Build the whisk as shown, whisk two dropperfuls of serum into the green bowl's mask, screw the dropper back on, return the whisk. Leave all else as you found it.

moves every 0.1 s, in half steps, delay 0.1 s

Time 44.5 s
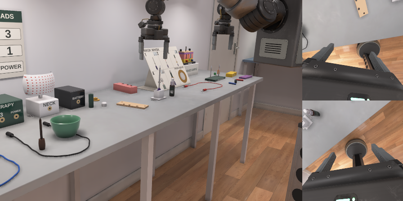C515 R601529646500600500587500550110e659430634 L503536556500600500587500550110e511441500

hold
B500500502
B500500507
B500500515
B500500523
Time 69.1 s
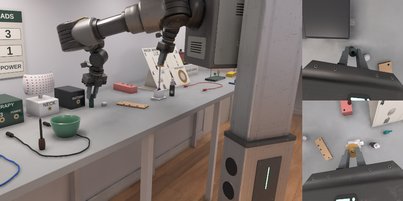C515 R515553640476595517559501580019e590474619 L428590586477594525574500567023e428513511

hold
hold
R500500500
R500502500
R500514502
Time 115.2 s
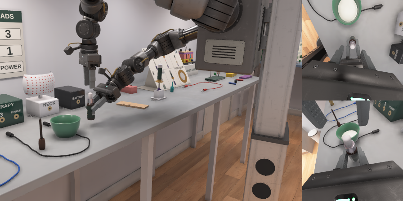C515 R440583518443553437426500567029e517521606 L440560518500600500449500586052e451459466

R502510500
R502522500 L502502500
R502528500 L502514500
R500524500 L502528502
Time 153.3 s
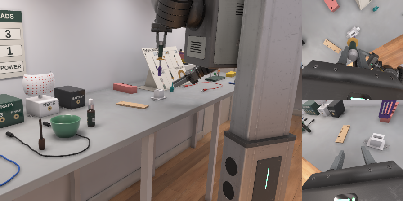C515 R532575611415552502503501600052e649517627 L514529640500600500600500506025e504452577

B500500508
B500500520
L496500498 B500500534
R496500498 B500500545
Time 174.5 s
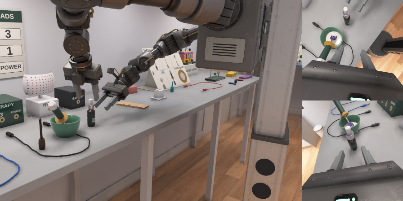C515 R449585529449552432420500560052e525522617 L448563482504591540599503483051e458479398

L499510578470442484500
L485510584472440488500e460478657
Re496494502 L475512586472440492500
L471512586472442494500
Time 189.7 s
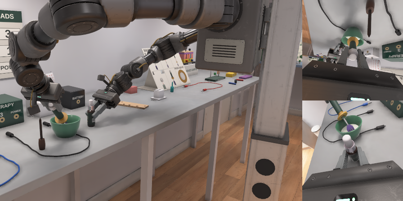C515 R440590518448553432420500561030e518526603 L420571475509572569401497516026e461491393

R518426520500502500500 L504450526458500505500
R534414536498504500500e517446564 L506436538450500507500e463420580
R549410547498506500500 L507432546446500507500e457410607
R551416549500506500500 L507432548446500507500e462410629
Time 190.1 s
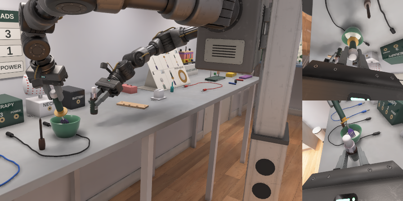C515 R444576521447553434422500562030e520517613 L421561480506588546401498517025e455479403

R545428543500504500500 L509432548448500507500
R530448530500502500500 L511430544454500507500
R520466518500502500500 L520428530462498504500e503418612
R510482508 L546432491476494502500e521422540
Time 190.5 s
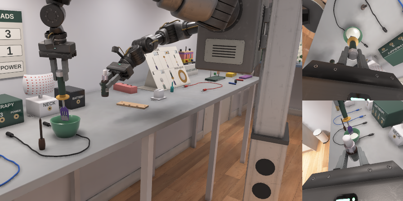C515 R453561531444553436424499565030e526508626 L422547490501599512402499518025e450462429

L569436451488490502500e530436466
R502498496500500500500 L579446429496490500500e537444428
L573454427500490498500e537456426
L555468445500492498500
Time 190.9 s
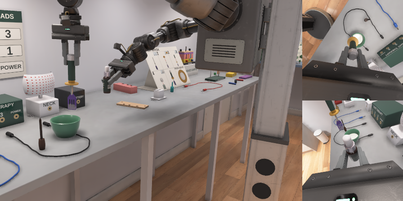C515 R454558532444552436424500565030e527506627 L434534483499600500401499512025e455447428

L536480470
L518490488498498498500
hold
hold
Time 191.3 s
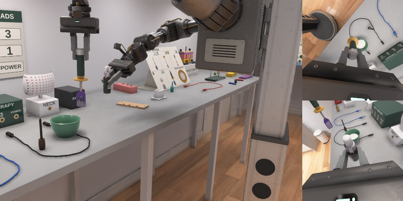C515 R454559532444552436424500566030e527506627 L443529475500600499400500508025e460444418

L502500498
hold
hold
hold
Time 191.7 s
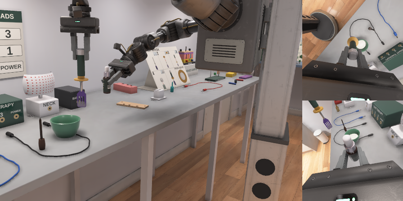C515 R454559532444553436424500566030e527506627 L443529475500600499400500508025e460444418

hold
hold
hold
B500500497
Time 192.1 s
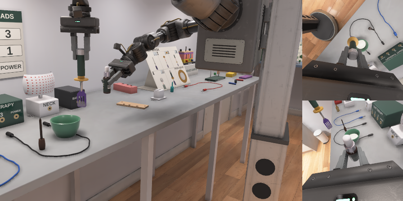C515 R454559532444552436424500566030e527506627 L443529475500600499400500508025e460444418

L502498500 B500500489
B500500477
L502498504 B500500465
L502498506500500500500 B500500454
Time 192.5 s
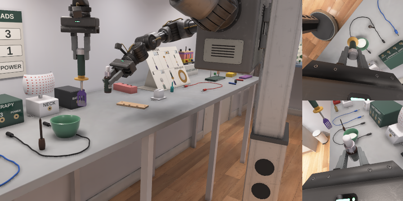C515 R456559537441553438427500569030e535506630 L442529480500600500401500512025e455444426

R502498504 B500500444
R502498504 B500500436
L500500502 B500500429
R502500502 B500500424
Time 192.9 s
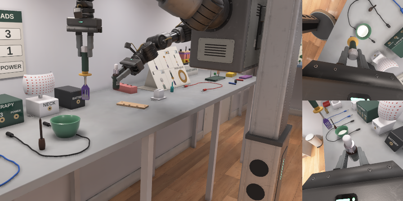C515 R463558555433553447438500578030e552506635 L441529501500600500404500526025e447444442

L502498502 B500500421
B500500420
B500500421
R502498498 B500500423
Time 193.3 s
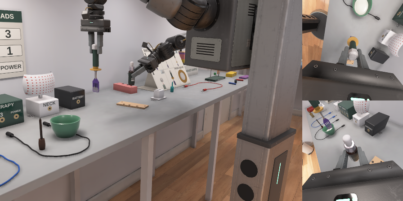C515 R482559584422552466460500592030e593506639 L447529538500600499414500550025e437444484

B500500427
B500500433
B500500441
B500500451
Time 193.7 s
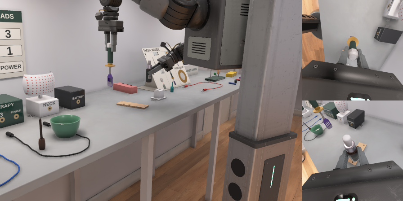C515 R500559602417552481478500598030e615506635 L457529563500600500424500566025e437444507

B500500461
R498498496 L498500496 B500500472
B500500484
R496500496 L496500496
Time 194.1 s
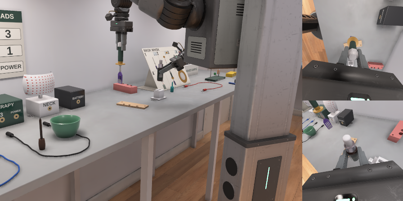C515 R513558611415552491490500599030e632506630 L466529577500600500433500574025e439444525

R496500498
hold
hold
hold
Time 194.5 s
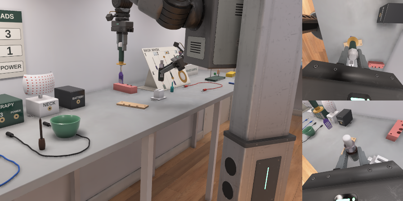C515 R513559611415553492491500600030e632506630 L466529578500600500434500575025e439444526

R516498506500502500500 L510500512500492500500
R534500512500504500500 L518504524500480500500
R562500523498506502500 L530508536500470500500
R584502535498510502500 L541510547500462500500
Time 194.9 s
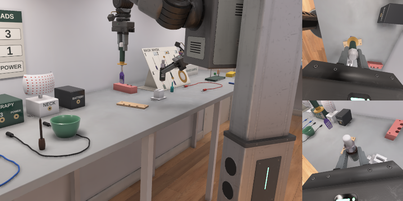C515 R517558612415553494492500600030e636506630 L468529580500600500429500570025e440444528

R599508553500514500500e600496493 L553512565500450500500
R597516569500518500500e594496487 L561516577502440500500
R573532589500520500500e570508485 L565518583502434502500
R545548603500522500500e536520488 L567520585500430500500
